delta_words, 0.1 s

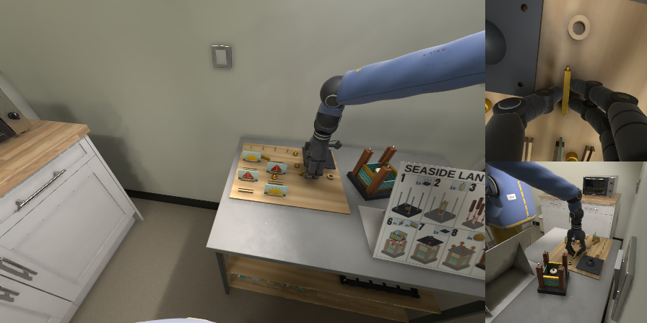R 282 578 564, 0 100 0, -4 0 -100, 7, tips 0 -16 177, 15 14 178, -15 14 179. Base. Camera 610, 0 68 74, 100 0 0

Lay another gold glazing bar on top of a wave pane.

R down 1 near 1 tipaway 0 close 7t500507496i500495498m500494497 B500500500
